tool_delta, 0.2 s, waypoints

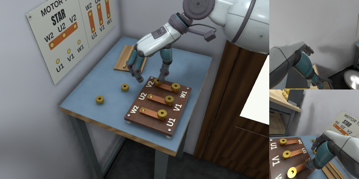R 21 490 544, -16 99 -4, -96 -17 -23, 50, tips 34 13 154, 33 82 154, 9 84 155. L -294 240 88, 0 100 0, 90 0 -43, 119, tips 21 13 152, 30 -130 154, 6 -130 154. Base. Camera 570, -3 71 70, 100 4 0

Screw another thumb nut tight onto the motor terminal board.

R500481510495500499468t494534496 L501497500500500500500
